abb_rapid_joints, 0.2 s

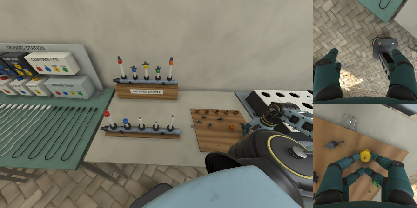R joints 92 136 -113 100 -95 69 -24, 109 -631 828, 0 0 -100, -98 20 0, 19, tips 18 -17 130, 19 19 131, -19 7 127, -19 -6 127. L joints 123 95 -99 126 -77 111 -56, 327 375 1069, 0 0 -100, 0 -100 0, 112, tips 19 66 131, 19 -66 131, -19 -66 131, -19 66 131. Torso joints 688. Base. Head -29 47. Camera 120 -40 1389, 60 -33 -73, -49 -87 0
T_ROB_R: MoveAbsJ [91.8,135.7,-112.8,99.6,-94.9,69.0,-23.5], vmax, fine, tool0;
T_ROB_R: g_MoveTo 19.4;
T_ROB_R: Set_thumb [18.1,-17.1,130.3];
T_ROB_R: Set_index [18.6,18.5,130.5];
T_ROB_R: Set_middle [-18.6,6.5,127.1];
T_ROB_R: Set_ring [-18.6,-6.4,127.1];
T_ROB_L: MoveAbsJ [122.9,94.6,-99.0,126.3,-77.4,110.6,-55.7], vmax, fine, tool0;
T_ROB_L: g_MoveTo 111.7;
T_ROB_L: Set_thumb [18.6,66.1,131.0];
T_ROB_L: Set_index [18.6,-66.1,131.1];
T_ROB_L: Set_middle [-18.6,-66.1,131.0];
T_ROB_L: Set_ring [-18.6,66.1,131.0];
Set_torso [688.5];
Set_base [0.0,0.0,0.0];
Set_head [-29.4,46.9];

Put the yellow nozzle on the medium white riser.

T_ROB_R: MoveAbsJ [89.8,137.3,-107.7,102.4,-93.5,72.6,-22.9], vmax, fine, tool0;
T_ROB_R: g_MoveTo 3.1;
T_ROB_R: Set_thumb [18.7,6.9,118.3];
T_ROB_R: Set_index [18.6,-17.5,109.0];
T_ROB_R: Set_middle [-18.6,-17.1,111.0];
T_ROB_R: Set_ring [-18.6,17.2,111.0];
T_ROB_L: MoveAbsJ [123.0,94.6,-99.0,126.3,-77.4,110.6,-55.8], vmax, fine, tool0;
Set_base [-0.1,-0.1,0.0];
Set_head [-29.3,46.9];
